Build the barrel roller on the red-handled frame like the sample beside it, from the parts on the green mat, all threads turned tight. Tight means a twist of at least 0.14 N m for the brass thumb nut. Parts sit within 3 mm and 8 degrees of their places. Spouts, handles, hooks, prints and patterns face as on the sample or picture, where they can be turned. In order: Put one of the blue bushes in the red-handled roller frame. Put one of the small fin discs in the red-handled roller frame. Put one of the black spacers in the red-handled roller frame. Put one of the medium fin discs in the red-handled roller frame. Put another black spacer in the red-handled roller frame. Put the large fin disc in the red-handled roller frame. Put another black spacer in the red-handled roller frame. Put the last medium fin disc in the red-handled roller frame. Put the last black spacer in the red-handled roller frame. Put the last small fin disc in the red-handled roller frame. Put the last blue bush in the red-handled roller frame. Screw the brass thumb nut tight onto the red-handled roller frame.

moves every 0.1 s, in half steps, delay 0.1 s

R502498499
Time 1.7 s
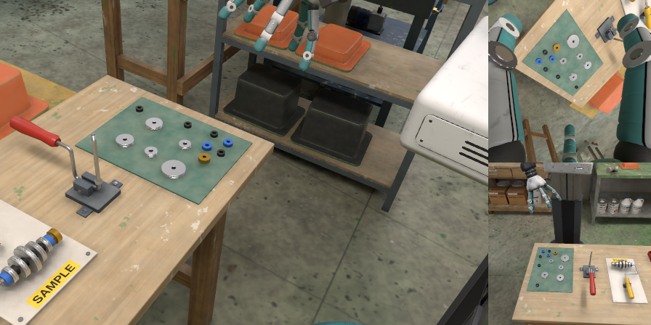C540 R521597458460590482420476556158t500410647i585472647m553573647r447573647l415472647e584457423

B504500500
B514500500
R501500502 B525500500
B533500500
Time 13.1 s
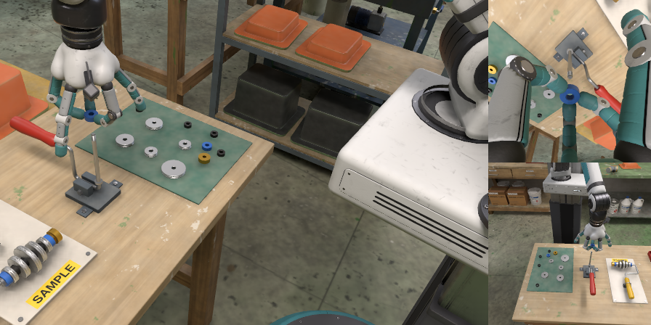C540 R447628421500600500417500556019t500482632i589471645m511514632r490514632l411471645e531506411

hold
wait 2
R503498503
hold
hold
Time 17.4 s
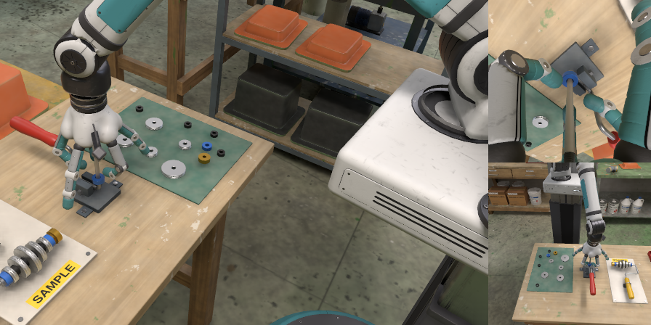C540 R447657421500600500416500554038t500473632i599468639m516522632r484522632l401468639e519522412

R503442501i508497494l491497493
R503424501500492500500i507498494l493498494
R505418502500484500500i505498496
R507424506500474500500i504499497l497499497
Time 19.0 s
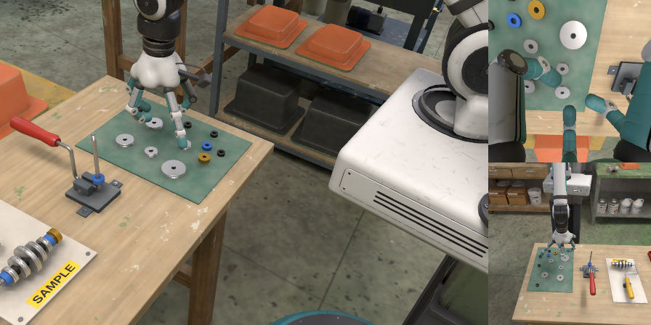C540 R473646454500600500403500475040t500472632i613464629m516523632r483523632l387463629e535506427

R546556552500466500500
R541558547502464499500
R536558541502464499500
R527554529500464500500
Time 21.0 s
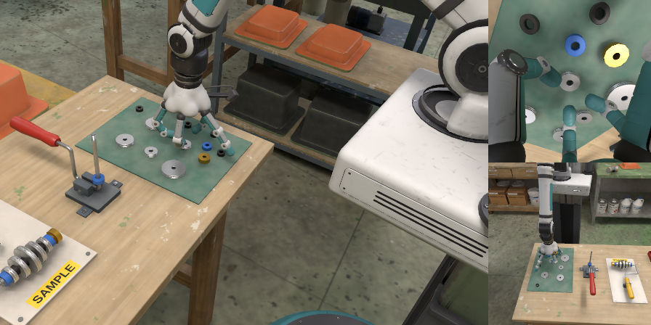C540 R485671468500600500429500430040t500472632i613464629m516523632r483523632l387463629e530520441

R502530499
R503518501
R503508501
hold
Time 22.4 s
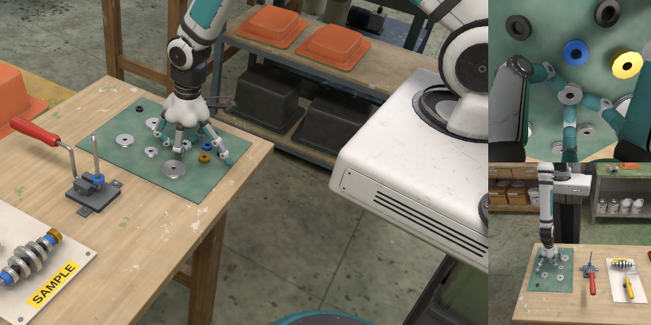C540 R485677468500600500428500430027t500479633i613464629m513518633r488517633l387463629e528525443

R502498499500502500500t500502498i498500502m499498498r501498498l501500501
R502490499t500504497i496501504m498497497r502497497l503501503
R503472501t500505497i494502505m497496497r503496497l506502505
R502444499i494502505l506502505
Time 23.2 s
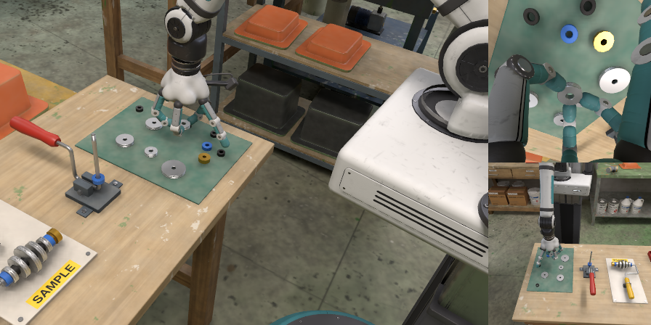C540 R483659466499600500427500431025t500480632i603466637m512517632r488516632l396466636e533514438

R466408454i494502504l506502504
R457418445i493502504l507502504
R452428439i493502504l507502504
R447438432i495502503l506502504
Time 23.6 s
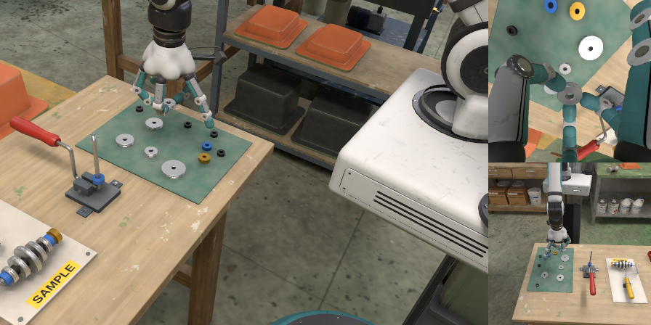C540 R475640456500600500427500431025t500480632i595469642m512517632r488516632l404469641e539504429

R442448427i496502502l505502503
R439458425
R440468422
R440478422i498500501l502501501
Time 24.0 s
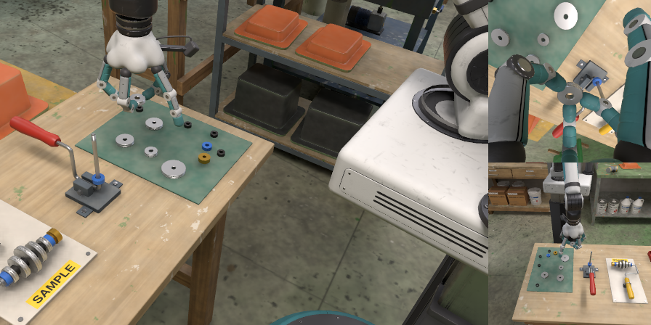C540 R461630439500600500427500431025t500480632i590471645m512517632r488516632l409471644e538501420

R444484427
R455490439
R465492452
R477496469
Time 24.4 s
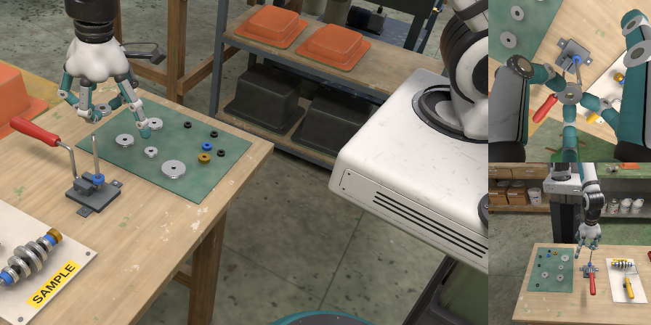C540 R450627425500600500427500431025t500480632i589471645m512517632r488516632l411471645e533505413

R487498482
hold
R502498499
hold
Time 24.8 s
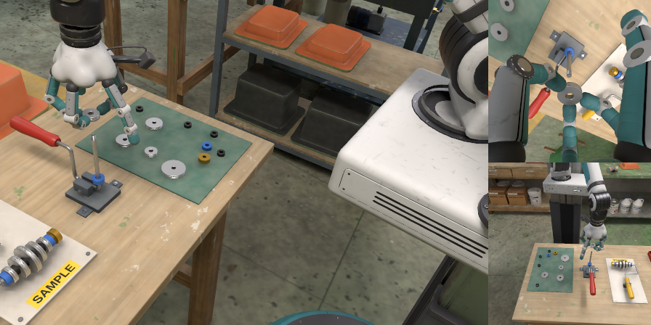C540 R447627421500600500427500431025t500480632i589471645m512517632r488516632l411471645e531506411

hold
R503510501
R501526502
R501538502
R503538501
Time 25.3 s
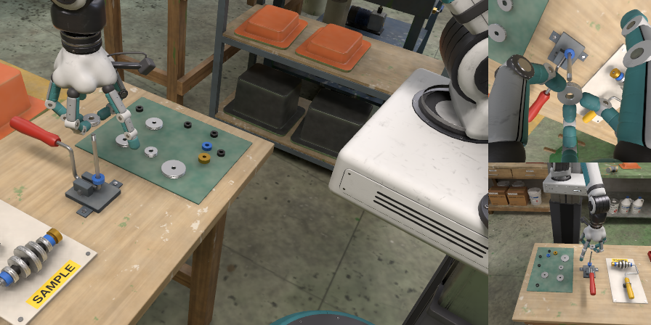C540 R447631421500600500427500431025t500480632i589471645m512517632r488516632l411471645e529508411

R504530500
R503518501
R503520501
R503530501
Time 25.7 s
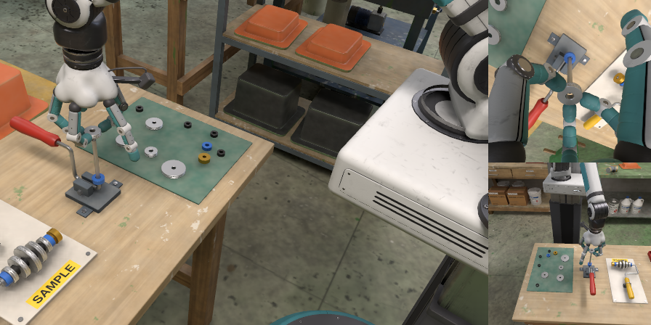C540 R447637421500600500427500431025t500480632i589471645m512517632r488516632l411471645e527511411

R502546499
R502560499
R504566500
R504562500
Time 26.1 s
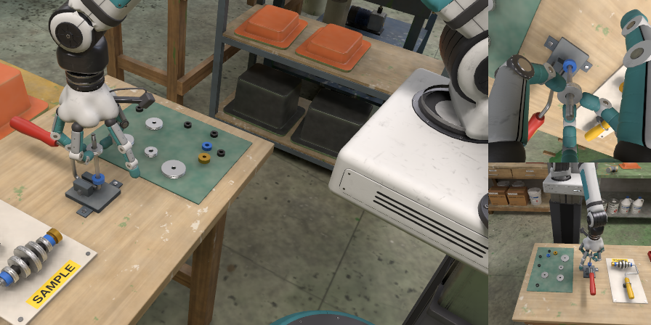C540 R447649421500600500427500431025t500480632i589471645m512517632r488516632l411471645e523516412

R503546501m498495498
R503528501
R503512501
hold
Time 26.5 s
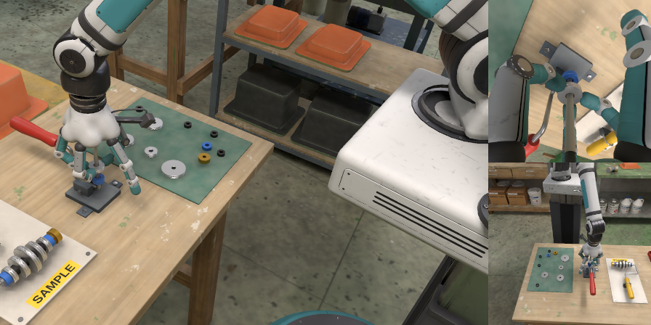C540 R447658421500600500427500431025t500480632i589471645m513516633r488516632l411471645e519522412

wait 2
Rt500502498m499498498r501498499
R503498501500498500500t500500499m500499500r500499500
Rt500499500m500501500r500501500
Rm501501500r499501500
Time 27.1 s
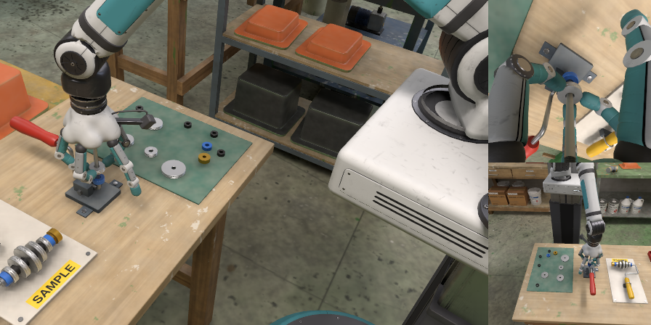C540 R447658421500600500428500431026t500479632i589471645m513517633r488516632l411471645e518523413

R502496499500498500500t500499500r499501500
Rt500499500m501501500r499501500
Rt500496500m502503500r498503500
R504496500500498500500i502500499l498499499
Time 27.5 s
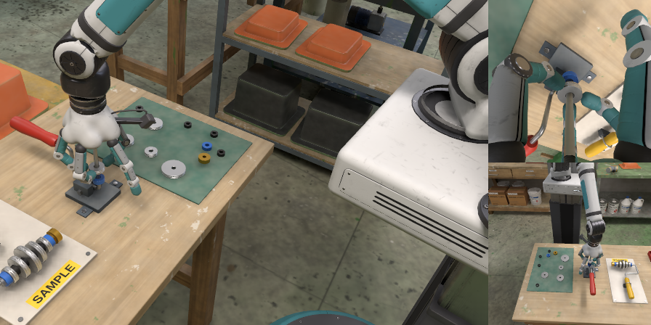C540 R446658421500600500429500430029t500477632i589471645m514518633r487518633l411471645e518523412

R504486500t500498500i512496493l488496493
R503470501i515495491l487496492
R503446501i515495490r499501500l485495490
R503422501i512496491l488496492
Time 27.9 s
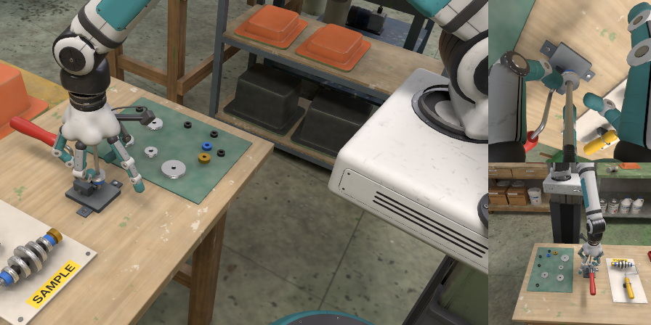C540 R447655421500600500429500429035t500474632i598468641m515520633r485520633l402468641e520521412

R503410503500498500500i510497492l491497494
R503410507500496500500l493498494
R504426533500494500500
R506446561500492500500l497499497
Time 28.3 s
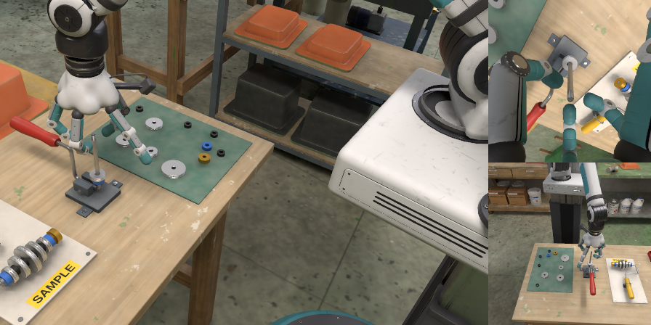C540 R447638422500600500430500428036t500474632i611464631m515521633r485521633l390464632e526511412

R509466586500492500500i501500499l498499497
R510480599500492500500
R511492605500492500500l496499496
R512500607500492500500l498499498
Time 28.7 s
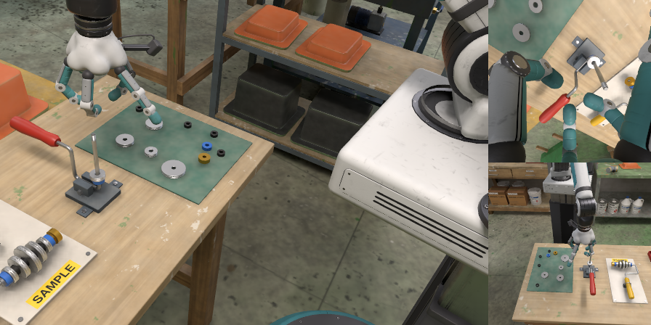C540 R448630439500600500435500424036t500474632i612464630m515521633r485521633l391465633e530509419

R512508607500492500500
R511514605500492500500l498499498
R512522602502490499500l496499496
R511530601503490501500
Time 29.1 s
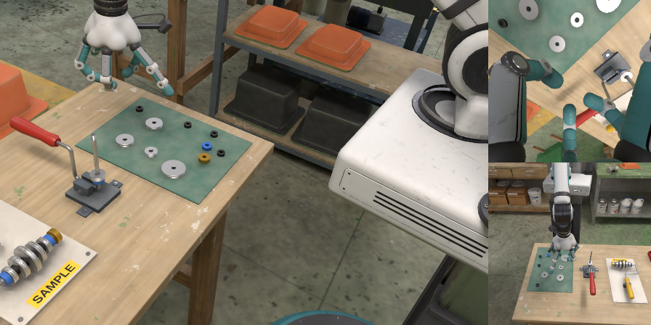C540 R450631461500600499439499420036t500474632i612464629m515521633r485521633l391465633e529513430

R510538599501492502500
R510546594501492502500l498499498
R510558588500492500500
R508568580502492499500
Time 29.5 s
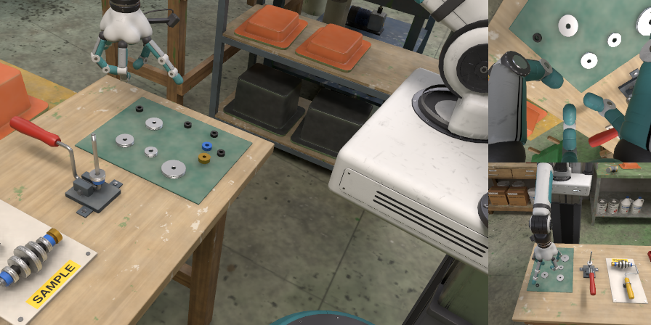C540 R451640483500600500445500416036t500474632i613464629m515521633r485521633l391465632e527523441

R508578565503492501500l496499496
R507582549501492502500
R506578532501492502500
R504566518501492502500
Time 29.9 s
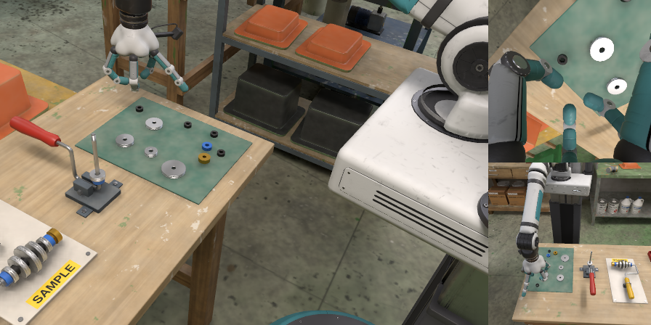C540 R452656497500600500450500413036t500474632i613464629m515521633r485521633l390465632e525539450

R503546507501492502500
R503528501
R502510499
R502502499
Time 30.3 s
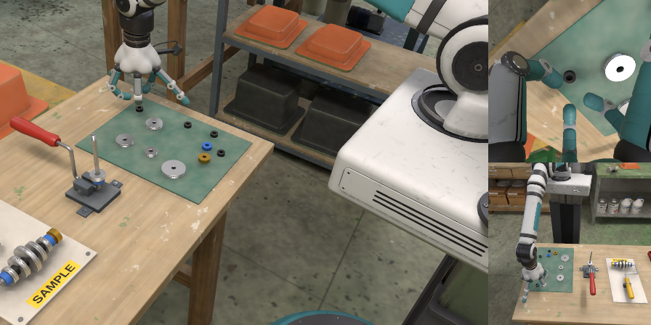C540 R453667500500600500455500411036t500474632i613464629m515521633r485521633l390465632e523548452

hold
hold
R504508500
R504518500
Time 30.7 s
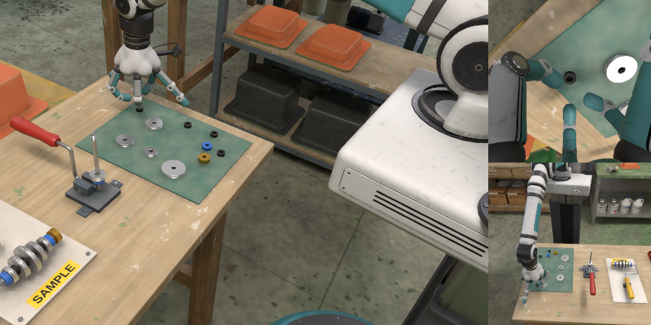C540 R453668500500600500455500411036t500474632i613464629m515521633r485521633l390465632e523549452

R504530500
R503536501
R503532501
R502520499
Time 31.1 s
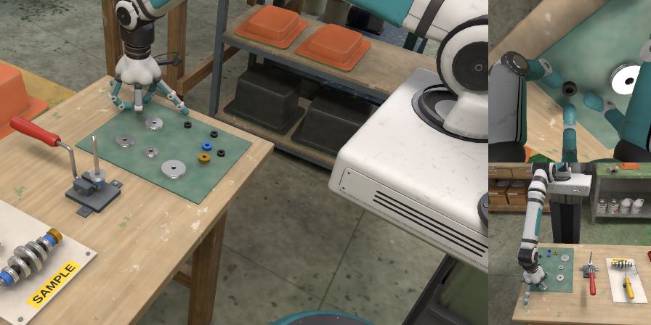C540 R453675500500600500455500411036t500474632i613464629m515521633r485521633l390465632e522553452

R502508499
hold
Rm500501500
Rt500499500
Rt500501500m499499500r501499500l497499497
Rt500504500m497497500r503496500
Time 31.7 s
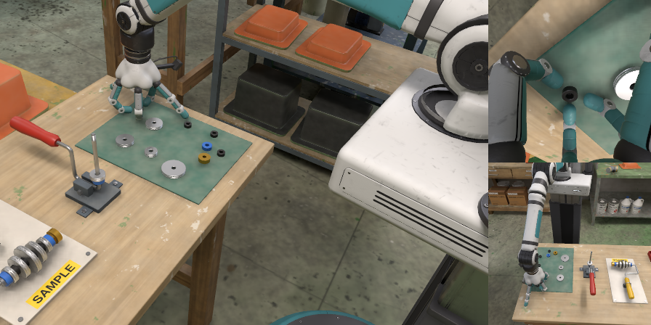C540 R453677500500600500455500411035t500474632i613464629m516520632r485521632l390465632e522556453

hold
Rt500504500m497497500r503496500
R504500500500502500500t500504500m497496500r503496500
Rr503496500
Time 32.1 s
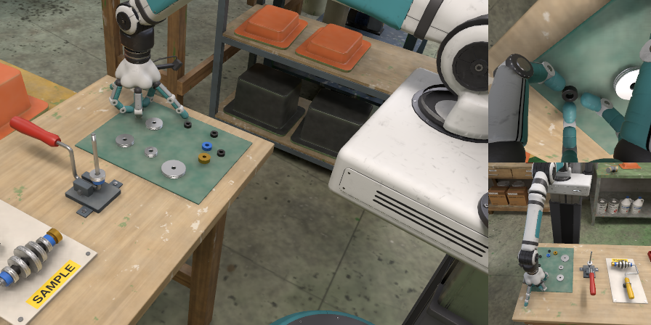C540 R453677500500600500455500411027t500479632i613464629m513517632r487517632l390465632e522556453

R504500500500502500500t500504500m497496500r503496500
Rt500504500m497496500r503496500
R503498501t500504500r503496500
R503488501t500504500m497496500r503496500
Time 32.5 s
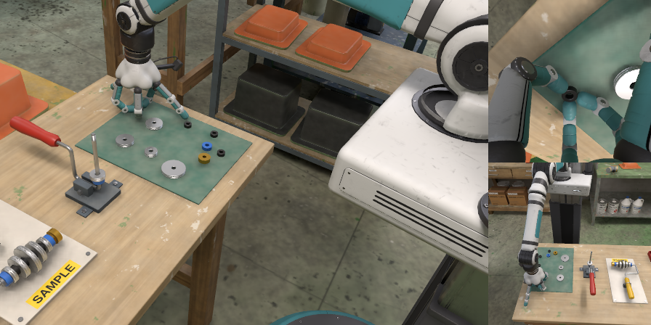C540 R453677500500600500453500411017t500483632i613464629m510513632r491513632l390465632e522556453

R504474498500502500500t500500499m499499499r500499499
R502448490t500502497i497501503m498498497r501498497l499499499
R501426478t500505496i494502505m498497496r502497496l502501502
R498414457500502500500l505502504
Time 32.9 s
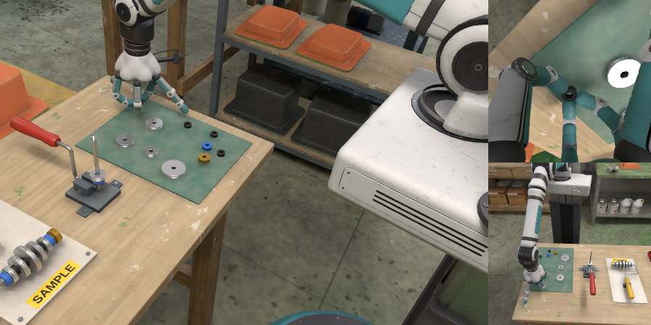C540 R453670499499600500453500412015t500484632i611464630m509512632r491512632l390464632e523551452

R498414439i494502505l507502506
R497420427500504500500i494502505m498497498l507502505
R496426420i494502505l506502505
R496434416499502498500i494502504l505502503
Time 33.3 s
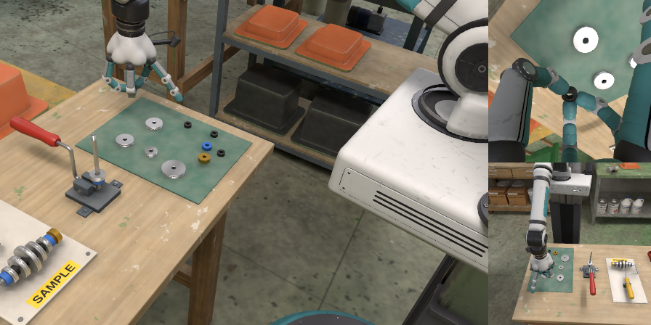C540 R452652485499600501451500413014t500485632i604466637m509512632r491512632l398467638e524532444

R495438412499502498500i494502504l505502503
R496444409499504498500i493502504
R495448408i493502504l505501503
R495452403498504501500
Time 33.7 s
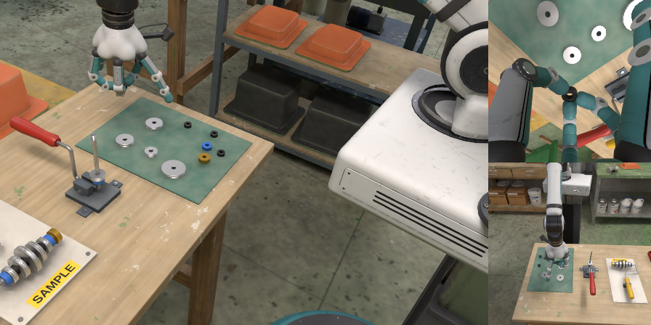C540 R450640466500600501449501414014t500485632i597469641m509512632r491512632l403469641e527519433

R494456401498504501500i495501503r502496498l504501502
R496462401
R496466401499502498500
R495472403500504500500l502501501
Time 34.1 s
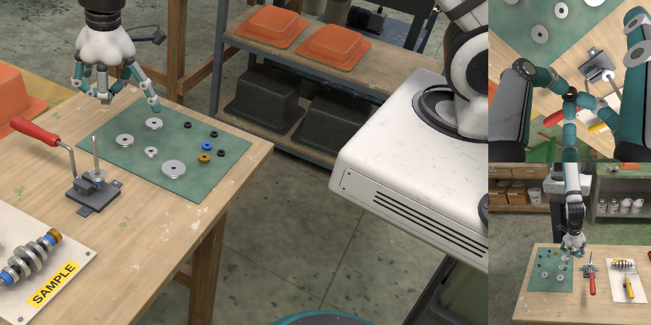C540 R449631444500600501447500415014t500485632i591470645m509512632r491512632l408470644e529511423

R494478410
R498488424498502501500
R499492441498504501500
R499496461
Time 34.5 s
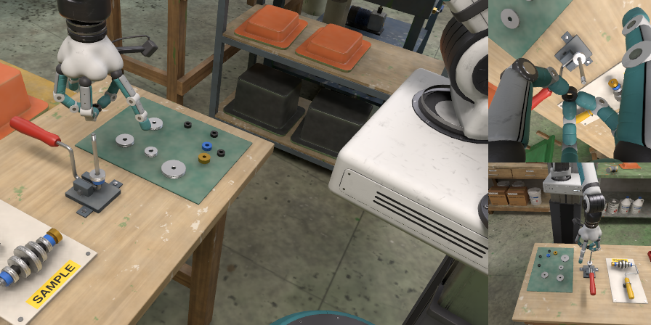C540 R447628426500600501445500417014t500485632i591470645m509512632r491512632l409471645e531507413

R500496476
hold
hold
hold
